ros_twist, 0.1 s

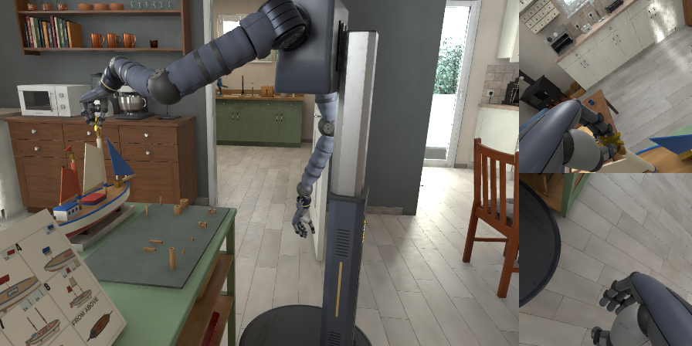R 88 -339 576, -56 -15 -81, 83 -6 -56, 31, tips 15 24 124, 21 70 125, 4 70 125, -12 70 122, -28 73 110. L 729 204 1116, 11 -4 -99, -96 -26 -9, 1, tips 16 -39 124, 24 -55 126, 6 -55 125, -10 -43 56, -22 -42 51. Base. Camera -230 1140 1286, 34 -90 -27, -93 -36 1

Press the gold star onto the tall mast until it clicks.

right_twist: {linear: {x: 0.000, y: 0.000, z: 0.000}, angular: {x: 0.00, y: 0.00, z: 0.00}}
right_gripper: {position: 0.031}
right_thumb: {thumb_x: 0.000, thumb_y: 0.000, thumb_z: 0.000}
right_index: {index_x: 0.000, index_y: 0.000, index_z: 0.000}
right_middle: {middle_x: 0.000, middle_y: 0.000, middle_z: 0.000}
right_ring: {ring_x: 0.000, ring_y: 0.000, ring_z: 0.000}
right_little: {little_x: 0.000, little_y: 0.000, little_z: 0.000}
left_twist: {linear: {x: 0.000, y: 0.000, z: 0.000}, angular: {x: 0.00, y: 0.00, z: 0.00}}
left_gripper: {position: 0.003}
left_thumb: {thumb_x: -0.005, thumb_y: 0.028, thumb_z: 0.006}
left_index: {index_x: 0.005, index_y: -0.021, index_z: 0.005}
left_middle: {middle_x: -0.002, middle_y: -0.020, middle_z: 0.005}
left_ring: {ring_x: 0.000, ring_y: 0.000, ring_z: 0.000}
left_little: {little_x: 0.000, little_y: 0.000, little_z: 0.000}
cmd_vel: {linear: {x: 0.000, y: 0.000}, angular: {z: 0.00}}
